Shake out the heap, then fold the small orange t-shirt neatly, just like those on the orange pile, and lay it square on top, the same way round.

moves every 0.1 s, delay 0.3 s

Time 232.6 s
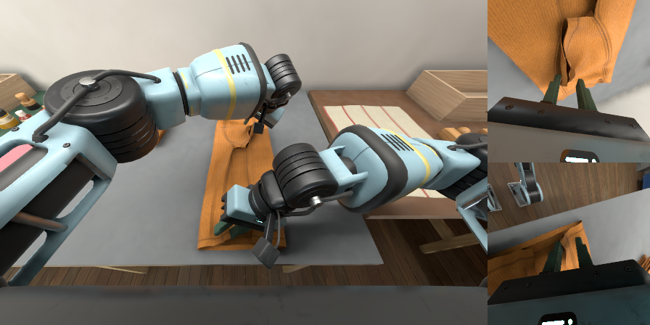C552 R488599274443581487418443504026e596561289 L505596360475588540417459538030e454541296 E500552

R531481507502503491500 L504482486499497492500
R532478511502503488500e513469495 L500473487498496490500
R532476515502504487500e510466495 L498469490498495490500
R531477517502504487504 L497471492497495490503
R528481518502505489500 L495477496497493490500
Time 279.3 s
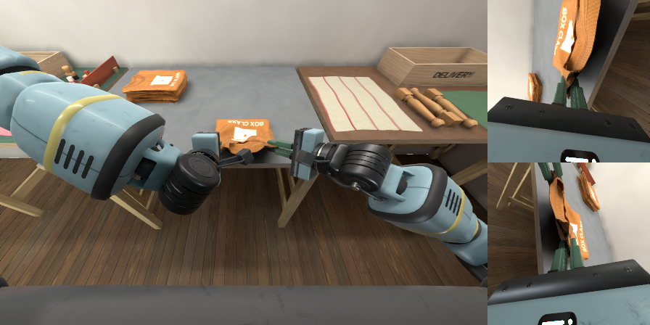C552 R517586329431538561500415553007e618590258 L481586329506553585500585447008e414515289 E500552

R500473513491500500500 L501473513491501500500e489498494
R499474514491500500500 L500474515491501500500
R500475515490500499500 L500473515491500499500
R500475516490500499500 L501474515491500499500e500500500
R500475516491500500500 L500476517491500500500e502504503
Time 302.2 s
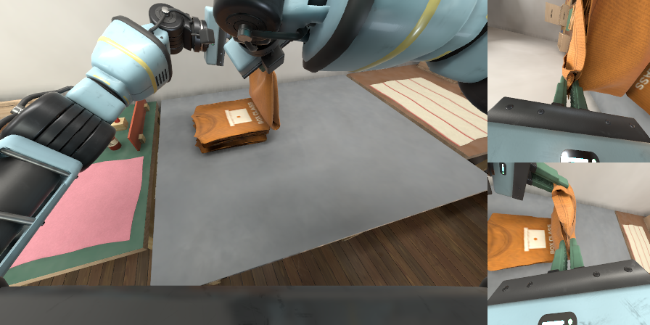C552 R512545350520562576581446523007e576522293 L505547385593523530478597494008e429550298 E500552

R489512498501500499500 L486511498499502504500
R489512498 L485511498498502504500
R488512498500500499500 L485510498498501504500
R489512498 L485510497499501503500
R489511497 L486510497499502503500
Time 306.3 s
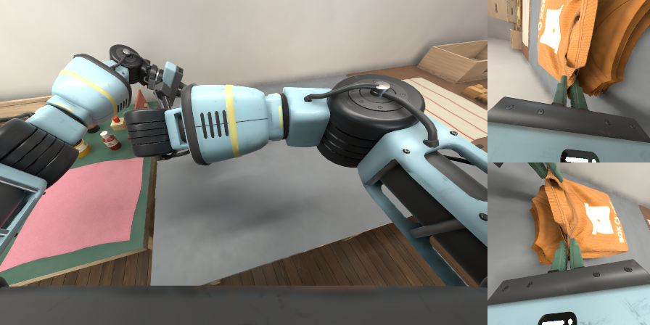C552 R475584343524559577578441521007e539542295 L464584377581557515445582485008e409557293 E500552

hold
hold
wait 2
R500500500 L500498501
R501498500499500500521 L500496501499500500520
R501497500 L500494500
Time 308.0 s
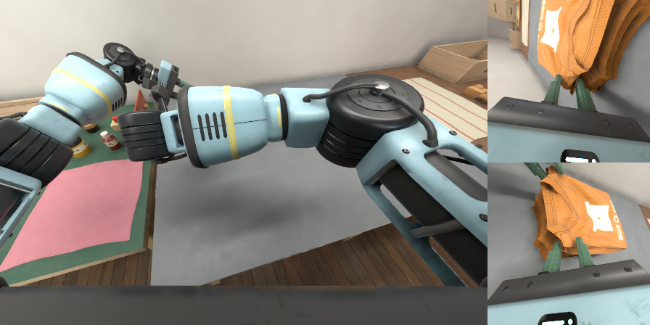C552 R475583340524559577578441521028e538541294 L460583377581557515445582484028e407557292 E500552

R497499490e496503499 L489499498
R497501491e497503499 L492501498
R498499494e497500499 L494498499501501500500
Re500501500
R500500499 L499500500500500500500
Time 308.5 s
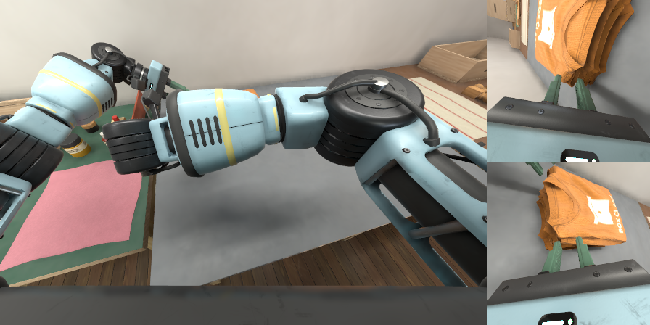C552 R473582334524559577578441521028e537540294 L454582376581557515445582484028e404557291 E500552

hold
hold
R501493499 L498493499
R502485497 L495485497
R503477494 L494477495
R505474492500500501500 L495474494500500501500
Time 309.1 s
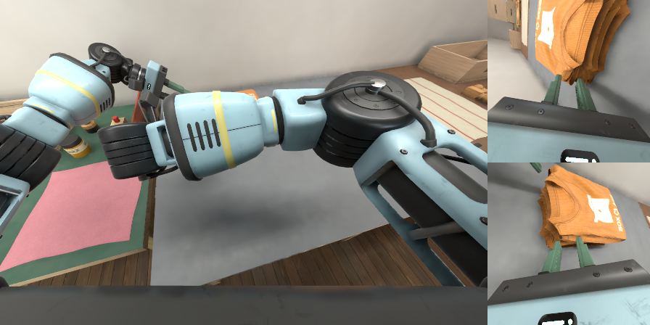C552 R473582333524559577578441521028e536540294 L453583375581557515445582485028e403557291 E500552

R506475493499500506500e514483502 L497474493500499503500
R509478495499499510500e521479502 L500475493501498505500e492493497
R512480496499499512500e528478502 L501477493501497505500e487486494
R516481497498499513500e532480502 L502478492501497505500
R520481499498500513500e538488503 L501478489501498506500
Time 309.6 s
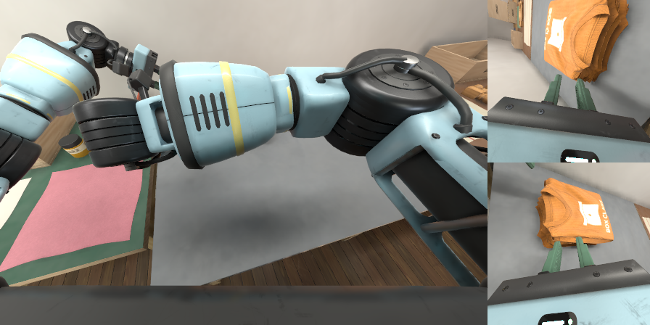C552 R475571330521561577580444522028e540534294 L450571373579559516443581484028e398552289 E500552

R523482501498500513500e540496503 L503479488501498506500
R528485502498499513500e545501502 L503480487501497506500
R531487503498499513500e548502499 L504483486500497506500
R535488504499499513500 L503482484501498506500
R536490505499500512500 L504486484501498506500
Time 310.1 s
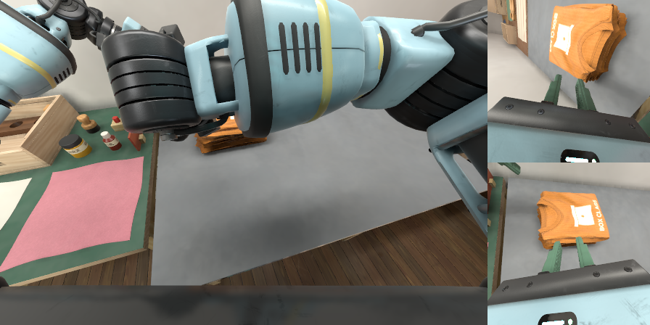C552 R484560329505566575591466524028e558525295 L451559368572567521436575483028e392545286 E500552

R531493505499500510500 L503488486501498504500
R522497504499500507500 L503494490500499503500
R512499503499500504500 L500497495
L500499498
hold
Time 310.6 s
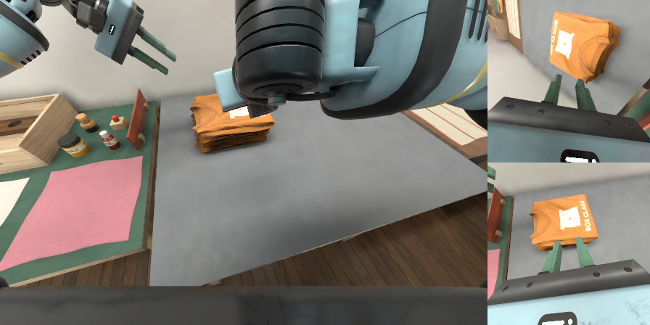C552 R502554330488566574596488526028e584528293 L453549360563573526429568481028e387539282 E500552

hold
R508499498499501501503 L496500492499498502503
R518498495497501502510 L492499483499496503510
R528497492496502503500 L487498472499494505500
R535496490495503504507 L483499465499492506507e472493473
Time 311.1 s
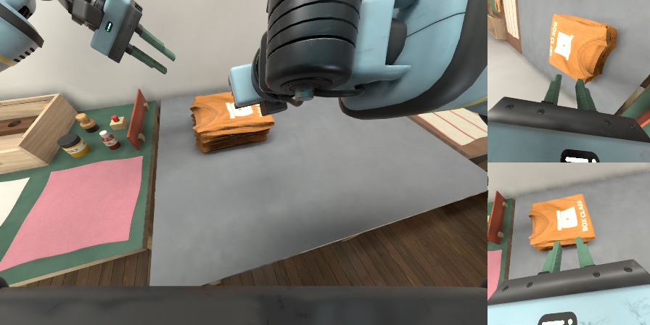C552 R505553331486567573596492526028e589529292 L453548358562574526428567481028e387538281 E500552

R538496489494504504500 L481498462499492506500
R539497489494504504507 L481498461498492506507
R539498489494504504500 L481500461497492507500
R539496489494503504507 L481498461498491507507
R538496489493503504500e532502473 L481498461498491507500
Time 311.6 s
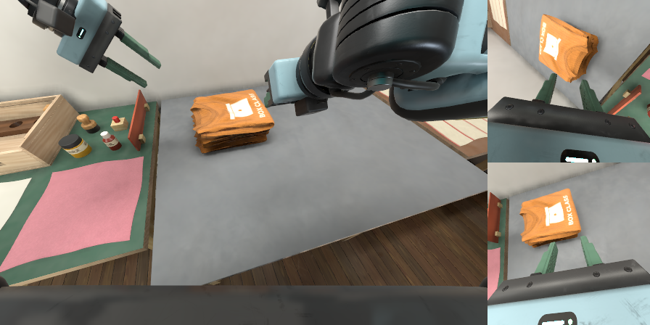C552 R520553327485571569598500522045e604532286 L446549343552579532426560471045e374537271 E500552

R537496489493504505507e532503471 L481498462498492507507
R538496490494504505500e528504470 L481498462498492507500
R538497490494504504504e526503469 L482498462498492507504
R530497491495503503500e520503475 L485499468498494505500
R521497494497502502500 L489499478498496504500
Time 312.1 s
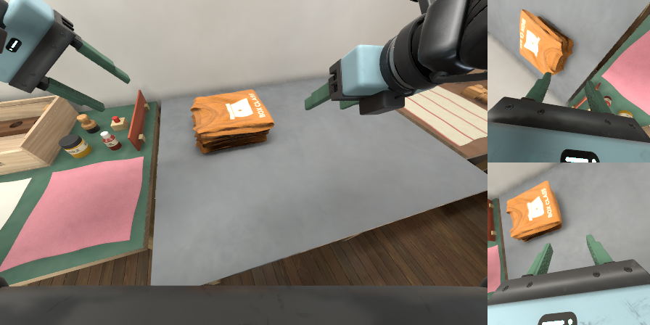C552 R541551321482577561598511515066e622534272 L435548322535586537425550456066e364535256 E500552

R511499497498501501500 L494499489499498502500
hold
hold
hold
L500500500
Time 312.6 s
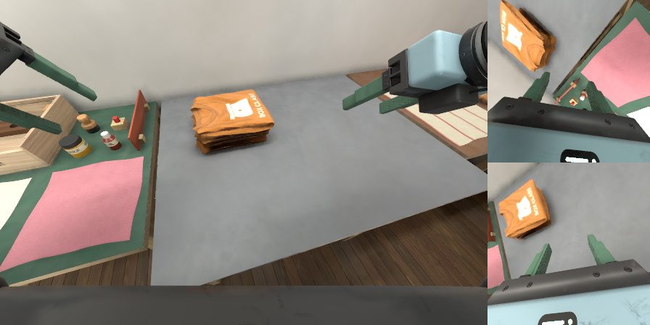C552 R556549316481581556598517509070e632536260 L429547308524589539426542448070e360534247 E500552

hold
hold
hold
hold
hold
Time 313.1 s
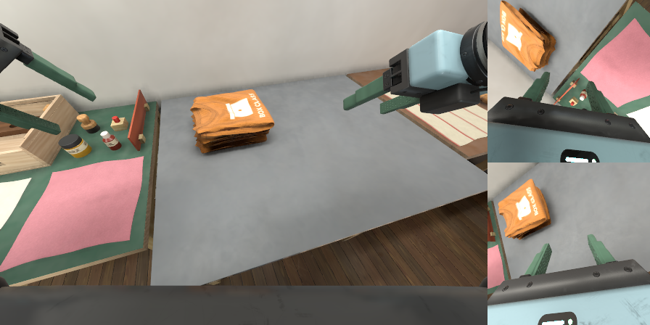C552 R556549316481581556598517509070e632536260 L429547308524589538426542448070e360534247 E500552

hold
hold
hold
hold
hold
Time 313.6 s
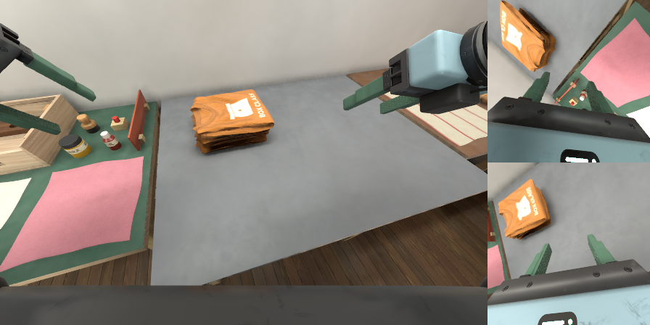C552 R556549316481581556598517509070e632536260 L429547308524589538426542448070e360534247 E500552

done
